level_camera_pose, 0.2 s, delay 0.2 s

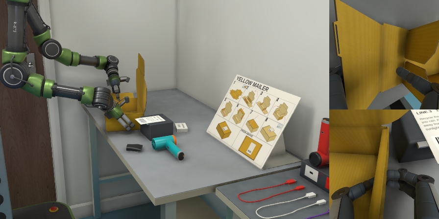R -152 613 1611, 59 77 23, 35 0 -94, 9, tips 0 -13 130, 12 12 131, -12 13 131. L -244 598 1937, 20 92 -32, 13 -35 -93, 47, tips 0 32 130, 12 -33 131, -12 -31 131. Base. Camera 1429, 0 31 95, 100 0 0
R462653653559577523535500406009t500500500i500500500m500500500 L439649734520592468513465407047t500500500i500500500m500500500 B500500500

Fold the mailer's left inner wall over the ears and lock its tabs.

R462654653561577522535499406005t500501500i500495498 L441637724530593477510473404046t500500499i500502500m500501500
